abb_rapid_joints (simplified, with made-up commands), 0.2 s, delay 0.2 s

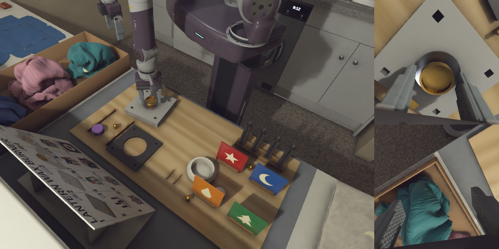R joints 21 27 18 129 -1 6 -21, 313 -289 206, 0 0 -100, 0 100 0, 94. L joints -35 49 34 97 -46 0 -36, 318 10 61, -1 1 -100, 90 -44 -1, 57. Torso joints 823. Base. Camera 595 617 720, -39 -50 -78, -83 56 6
T_ROB_R: MoveAbsJ [21.5,26.9,18.1,129.2,-0.7,5.8,-20.8], v10, fine, tool0;
T_ROB_R: g_MoveTo 94.0;
T_ROB_L: MoveAbsJ [-34.7,48.9,34.0,97.4,-45.5,0.1,-35.8], v10, fine, tool0;
T_ROB_L: g_MoveTo 56.9;
Set_torso [822.9];
Set_base [0.0,0.0,0.0];

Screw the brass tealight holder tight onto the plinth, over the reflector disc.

T_ROB_L: MoveAbsJ [-34.7,48.4,34.9,97.0,-19.9,0.2,-10.5], v20, fine, tool0;
Set_base [0.2,0.0,0.0];
